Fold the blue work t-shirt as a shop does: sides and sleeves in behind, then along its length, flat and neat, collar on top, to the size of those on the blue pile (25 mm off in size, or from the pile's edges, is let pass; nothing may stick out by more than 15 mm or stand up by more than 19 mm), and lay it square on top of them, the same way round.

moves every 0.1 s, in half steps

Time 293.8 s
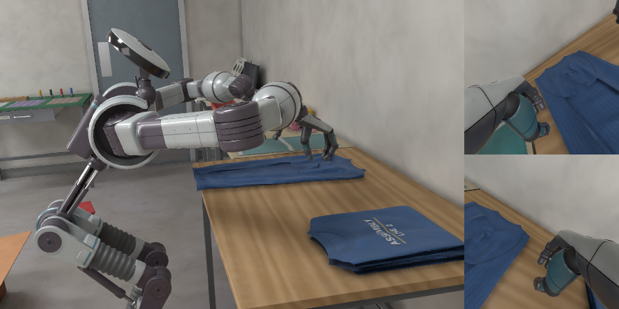C517 R572624635500600500599500512031t521532653i530583655m506583654e502568523 L537627727500600500401500488031t521467653i530417654m506416654e437585814

hold
R504500509500498500500t500502500i500498500m500498500
R506500519500494500500m500499500
R509502531500490500500t501510498i500493498m500497499
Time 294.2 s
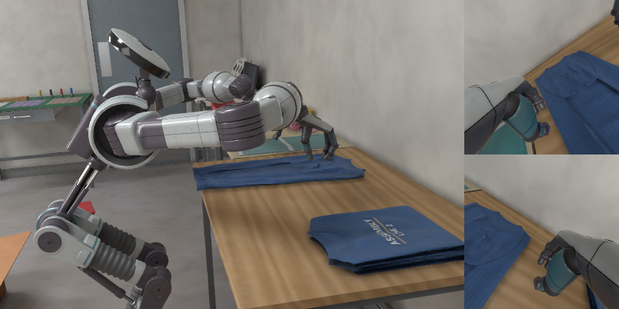C517 R573624637500600500599500514028t521534653i530582655m506582654e504568524 L537627727500600500401500488031t521467653i530417654m506416654e437585814

R513502540500488500500t500501500i500499500m500499500
R515502548499488503500t500505499i500497499m500498499
R516504550499486503500t499496501i500503501m500501501e527496536
R516506552500484500500e525496537
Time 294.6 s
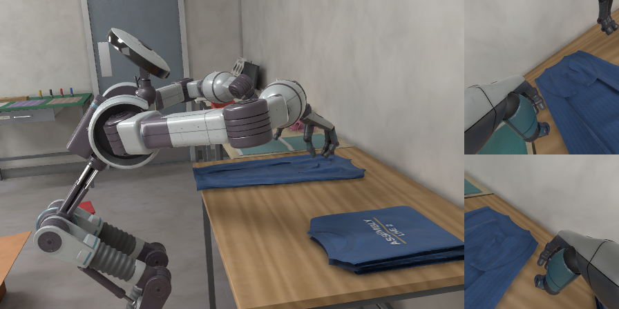C517 R576625647498600499597502524022t522538652i530579654m506580654e509568532 L537627727500600500401500488031t521467653i530417654m506416654e437584814

R516506552500484500500t500497501i500502501e523494536
R516508550500484500500
R518506551500486500500
R518504551502486499500
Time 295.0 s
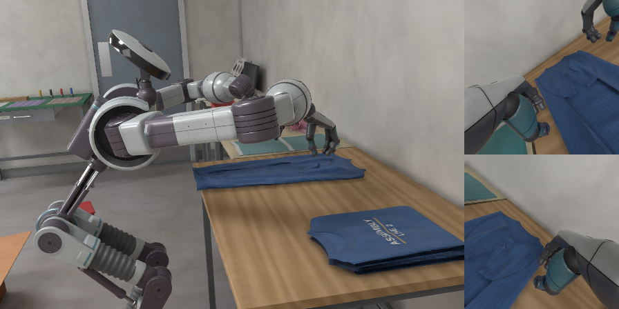C517 R579627658498600499594502535026t521535653i530581655m506581655e514568540 L537627727500600500401500488031t521467653i530417654m506416654e438585814

R515512548500484500500
R515512548501484502500
R516512550501486502500e520500541
R517512549500486500500
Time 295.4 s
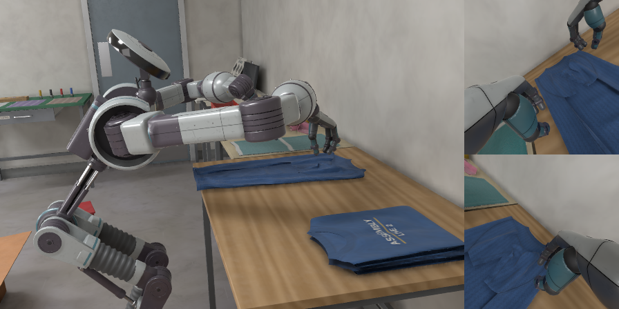C517 R582629668497600498589504545026t521535653i530581655m506581655e519569549 L537627727500600500401500488031t521467653i530417654m506416654e437585814

R515510548500484500500
R515516548500484500500
R517514549502484499500
R520516555500484500500
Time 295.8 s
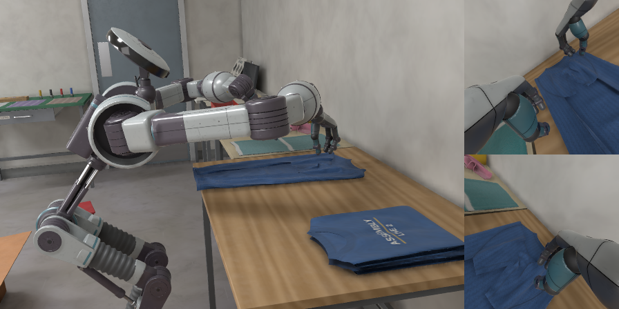C517 R586632679497600498583504556026t521535653i530581655m506581655e523571558 L537627727500600500401500488031t521467653i530417654m506416654e437584814

R521518556500486500500e520506555
R519522557500486500500
R518524555500484500500
R517528549500484500500
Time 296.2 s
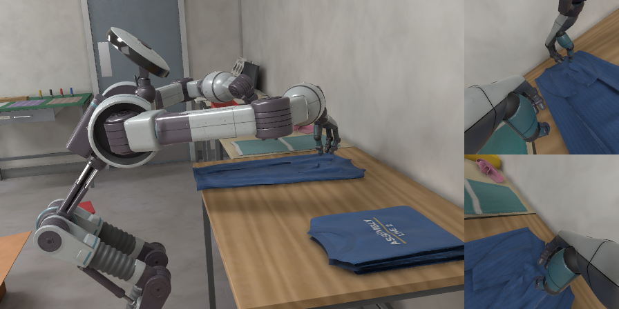C517 R590636691496600496576505565026t521535653i530581655m506581655e527574570 L537627727500600500401500488031t521467653i530417654m506416654e437584814

R516528541502486499500
R510532528502486499500
R505534517500488500500
R502538505500492500500e503514507
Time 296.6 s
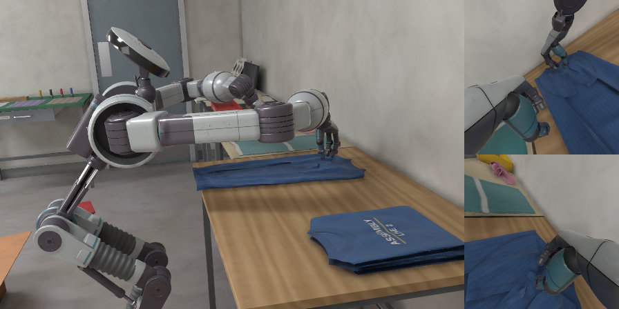C517 R592643698496600496569506572026t521535653i530581655m506581655e529579576 L537627727500600500401500488031t521467653i530417654m506416654e437584814

R501540502e503516501
R500534500e502518499
R499526498e500510500
R500512500e500504500
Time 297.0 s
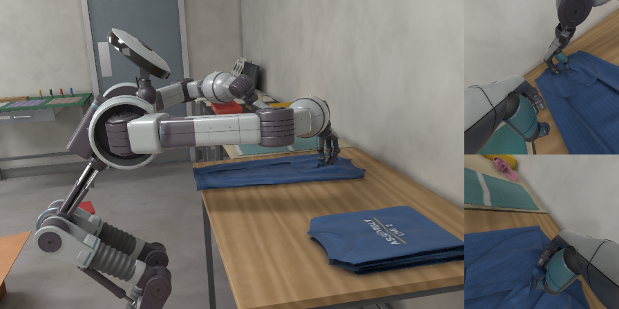C517 R592651698496600496568505573026t521535653i530581655m506581655e530582576 L537627727500600500401500488031t521467653i530417654m506416654e437585814

hold
hold
hold
hold
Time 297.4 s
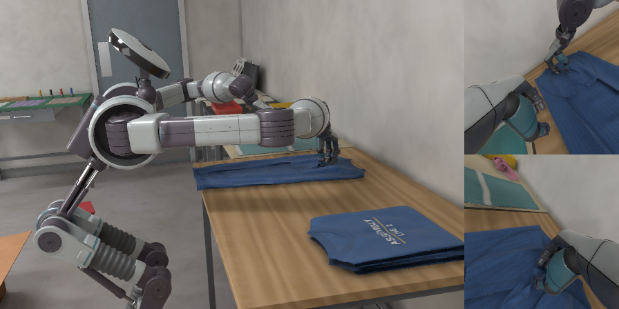C517 R592651698496600496568505573026t521535653i530581655m506581655e530582576 L537627727500600500401500488031t521467653i530417654m506416654e437585814

Rt500502500i500498500m500498500
R502502499t500505500i500495500m500495500
R503504501i500495500
R503502503t500505500i500494500m500495500
R504502505t500505500i500494500m500495500
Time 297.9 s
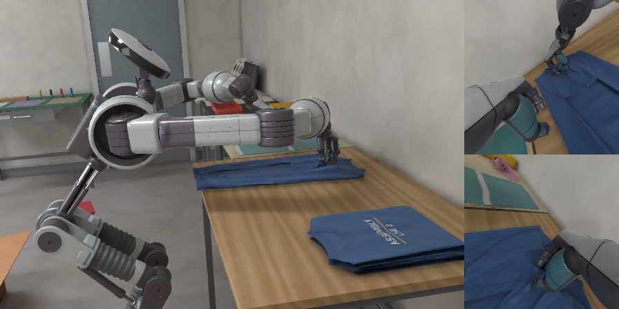C517 R593651699496600496568505573016t521539653i530575655m506576655e530583577 L537627727500600500401500488031t521467653i530417654m506416654e437585814

Ri500494500m500495500
R502502504t500505500i500494500m500494500
R503502503t500505500i500494500m500494500
R504502505t500506500i500493500m500494500
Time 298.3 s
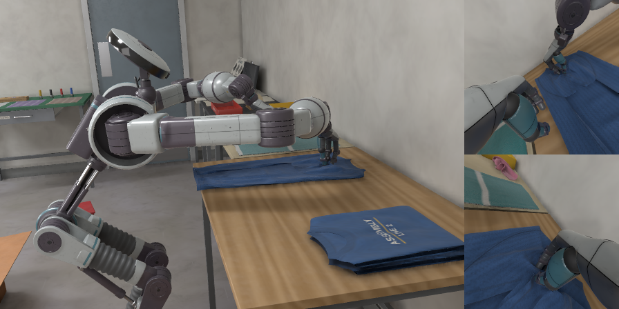C517 R593651699496600496568505573006t521543654i530569655m506569655e530583578 L537627727500600500401500488031t521467653i530417654m506416654e437585814

R504502505t500507499i500493499m500494499
R503502503t500507500i500492499m500494500
R503502503t500506499m500494500
Rt501510497i499493498m500498499
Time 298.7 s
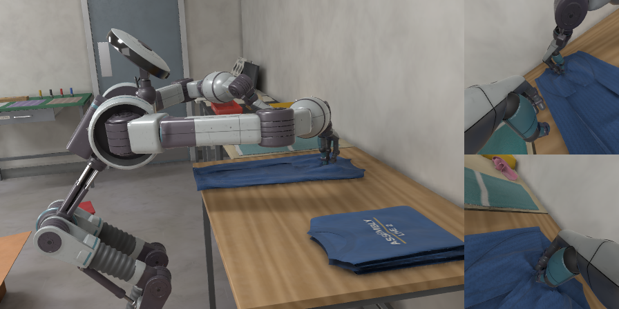C517 R594651700496600496568505573000t521545655i530564655m505563655e530583579 L537627727500600500401500488031t521467653i530417654m506416654e437585814

R503504501t502525491i498483493m501493496
Rt504538484i498475489m501489494
Rt505541482i499472487m501488494
hold
hold
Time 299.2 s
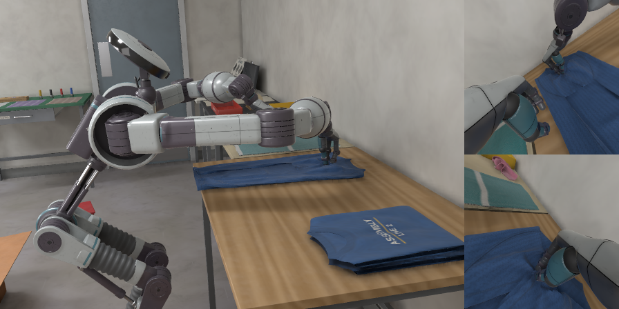C517 R594651700496600496568505573000t521547654i529564655m504560653e530583579 L537627727500600500401500488031t521467653i530417654m506416654e437585814

hold
hold
R502496499
R502490499
R501482497
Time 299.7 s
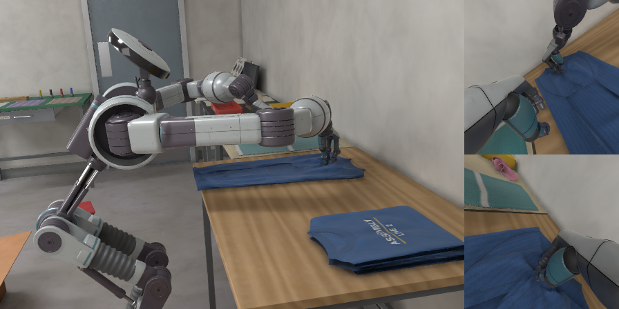C517 R594650700496600496568505573000t521547654i529564655m504559653e530583579 L537627727500600500401500488031t521467653i530417654m506416654e437585814

R500476496
R501472493
R503470492
R504472489
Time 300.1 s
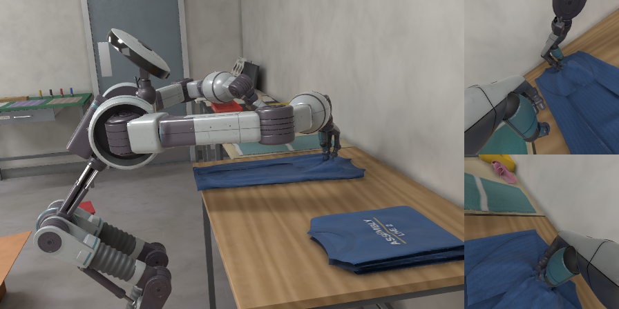C517 R594644699496600496568505573000t521547654i529564655m504559653e530581578 L537627727500600500401500488031t521467653i530417654m506416654e437585814

R503474488e495480489
R502482490e497482493
R501486493e498488496
R500498496e501502497
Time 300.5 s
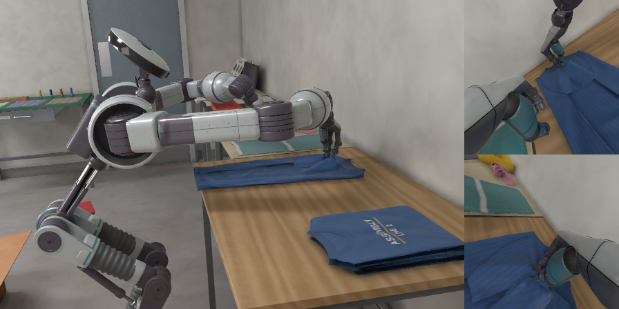C517 R595640697496600496568505573000t521547654i529564655m504559653e529578576 L537627727500600500401500488031t521467653i530417654m506416654e437585814

R502496499
hold
hold
hold
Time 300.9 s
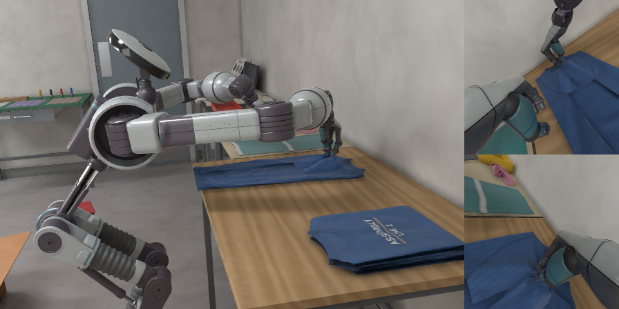C517 R595640696496600496568505573000t521547654i529564655m504559653e529578576 L537627727500600500401500488031t521467653i530417654m506416654e437585814

hold
R500502500
hold
hold
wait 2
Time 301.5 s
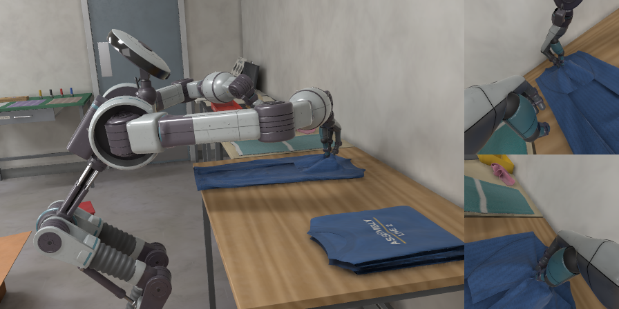C517 R595640696496600496568505573000t521547654i529564655m504559653e529578576 L537627727500600500401500488031t521467653i530417654m506416654e437585814

R498498495
R495496489
R493494484
R490494478
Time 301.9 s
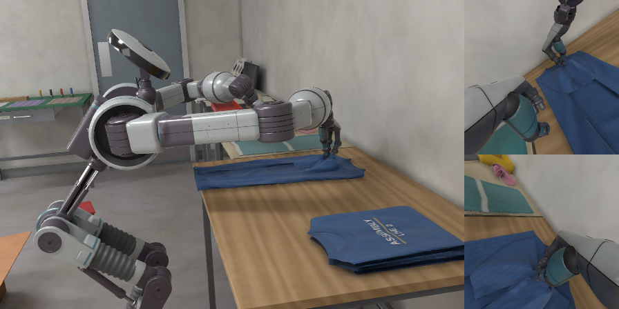C517 R594640694497600496568505573000t521547654i529564655m504559653e529578573 L537627727500600500401500488031t521467653i530417654m506416654e437585814

R490496474
R490498474
R490502474
R489508476
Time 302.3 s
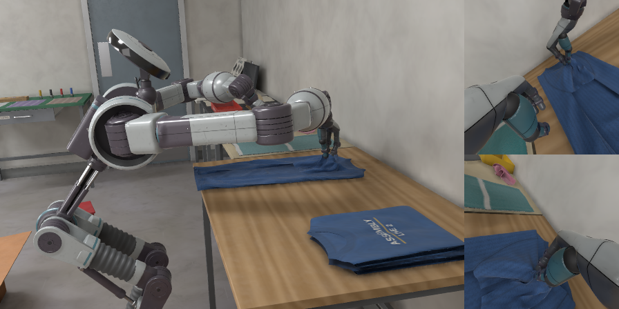C517 R591640688497600496568505573000t521547654i529564655m504559653e527578567 L537627727500600500401500488031t521467653i530417654m506416654e437585814

R490514478
R491516480e494500481
R494514485
R498510490
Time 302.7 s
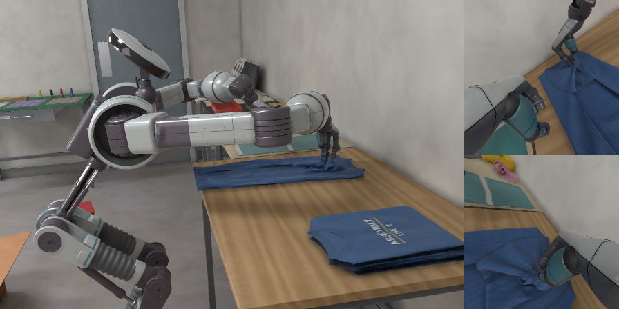C517 R590642684497600496568505573000t521547654i529564655m504559653e526578563 L537627727500600500401500488031t521467653i530417654m506416654e437585814

R498508495
R499504498
hold
hold
R498500496
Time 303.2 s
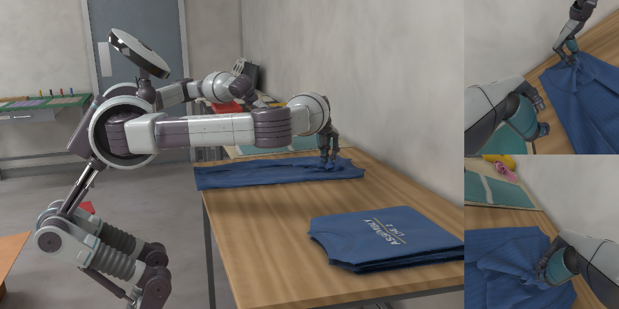C517 R590643684496600496568505573000t521547654i529564655m504559653e526579562 L537627727500600500401500488031t521467653i530417654m506416654e437585814

R497502488
R494504481
R495504478
R496504480
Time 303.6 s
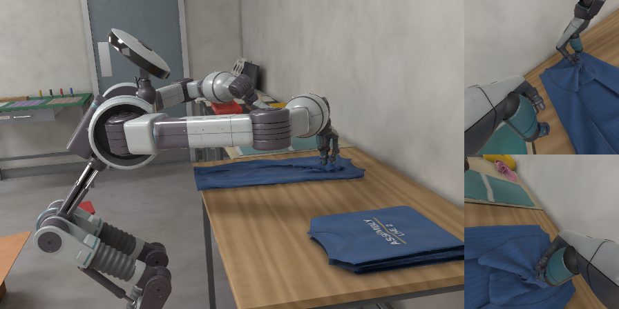C517 R589644680497600496568505573000t521547654i529564655m504559653e525579559 L537627727500600500401500488031t521467653i530417654m506416654e437585814

R496504486
R497502493
hold
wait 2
R502494505
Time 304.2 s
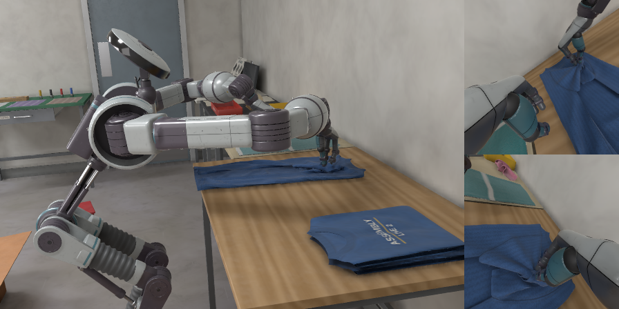C517 R588644679496600496568505573000t521547654i529564655m504559653e524580557 L537627727500600500401500488031t521467653i530417654m506416654e437585814

R503488512
R504480518500496500500
R503476523
R504476529500496500500e506482524
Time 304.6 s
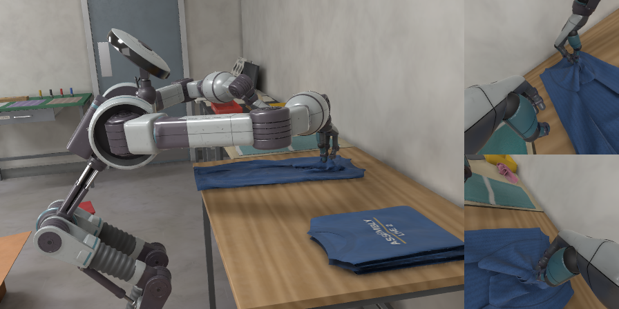C517 R589640682496600496566505575000t521547654i529564655m504559653e525578560 L537627727500600500401500488031t521467653i530417654m506416654e437585814

R503482531500494500500
R501486537500492500500
R502494539500490500500
R502498539499490498500
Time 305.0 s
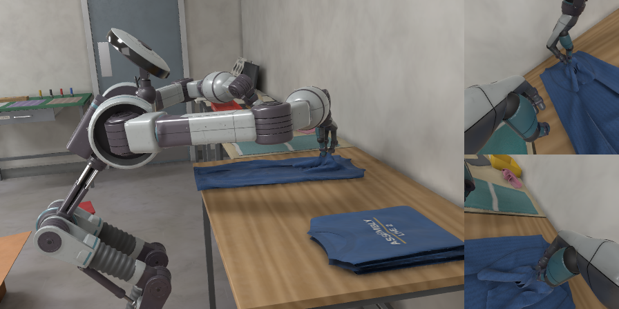C517 R589637690496600496562505578000t521547654i529564655m504559653e527577567 L537627727500600500401500488031t521467653i530417654m506416654e437585814

R498500540500490500500
R497498543500490500500
R497498543502490499500e509502535
R494502540502490499500e507500532
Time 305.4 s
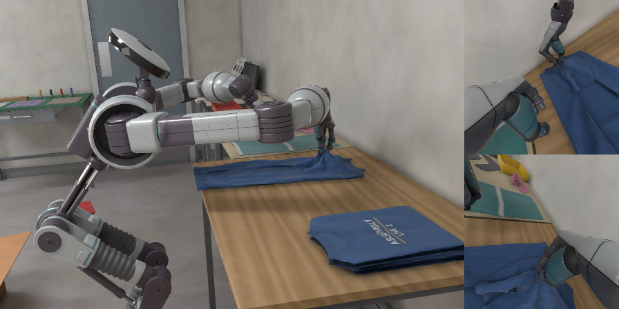C517 R589637699497600496556505583000t521547654i529564655m504559653e529578575 L537627727500600500401500488031t521467653i530417654m506416654e437585814

R492506536502492499500e506502528
R492510536502492499500
R492516536501492497500
R492520532501492497500
